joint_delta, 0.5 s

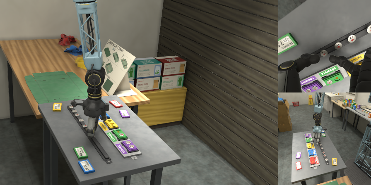R joints 42 71 2 100 1 9 -85, 529 -382 36, 3 2 -100, 74 68 4, 25, tips 0 -26 158, 30 123 159, 0 23 160, -30 120 161. Torso joints 878. Camera -317 -1491 846, 65 65 -39, 73 -68 10

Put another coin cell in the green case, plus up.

R500505500501499497500499t500501500i500503497m500500500r500502498
